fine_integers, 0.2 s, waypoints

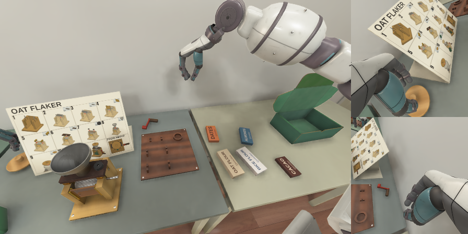R 667 -386 314, 2 -2 -100, 87 50 0, 8, tips 21 43 153, 30 71 155, 6 72 155. L 834 416 99, 0 0 -100, -52 86 0, 47, tips 21 -25 153, 30 -92 155, 6 -92 154. Base. Head -30 41. Camera 210 -43 567, 65 -38 -66, -51 -86 0
66712,-38610,31375,15595,26976,-182,788,2117,4301,15339,2994,7100,15483,590,7157,15462,83443,41556,9922,8429,-30260,45,4684,2094,-2459,15294,3013,-9181,15491,578,-9185,15445,0,0,0,-5310,7224

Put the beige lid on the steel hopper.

66699,-38607,31410,15595,26980,-162,428,2132,4510,15335,2995,6948,15430,589,7128,15455,84957,41606,7981,7863,-30435,10,4673,2102,-2433,15295,3009,-9188,15488,583,-9116,15478,6,-16,1,-5310,7224
